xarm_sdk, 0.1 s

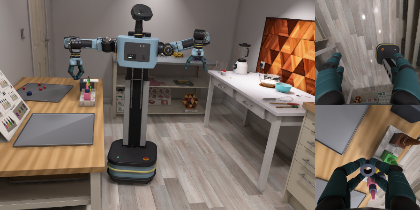R 390 -391 1004, 1 -1 -100, -60 80 -1, 6, tips 19 -10 130, 19 12 130, -19 12 130, -19 -11 130. L 388 419 1123, 0 0 -100, 0 -100 0, 112, tips 19 66 131, 19 -66 131, -19 -66 131, -19 66 131. Base. Camera 2204 143 1482, -94 2 -33, 0 100 7
right.set_servo_cartesian([390.0, -391.3, 1004.2, -179.3, -0.1, -143.0])
right.set_gripper_position(44)
right.move_thumb(19.0, -10.3, 129.8)
right.move_index(18.6, 11.6, 130.3)
right.move_middle(-18.6, 12.1, 129.6)
right.move_ring(-18.6, -11.3, 130.0)
left.set_servo_cartesian([388.1, 419.0, 1123.5, -180.0, 0.2, 0.0])
left.set_gripper_position(850)
left.move_thumb(18.6, 66.1, 131.1)
left.move_index(18.6, -66.1, 131.0)
left.move_middle(-18.6, -66.1, 131.0)
left.move_ring(-18.6, 66.1, 131.0)
base.move(0.0, 0.0, 0.0)

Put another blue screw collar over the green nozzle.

right.set_servo_cartesian([373.4, -333.7, 1020.8, -179.8, 0.0, -133.5])
right.set_gripper_position(0)
right.move_thumb(18.3, -3.5, 127.1)
right.move_index(18.6, -0.5, 125.2)
right.move_middle(-18.6, 1.0, 124.9)
right.move_ring(-18.6, 0.7, 124.4)
left.set_servo_cartesian([388.2, 419.1, 1123.4, -180.0, 0.1, 0.0])
base.move(-0.1, -0.1, 0.0)
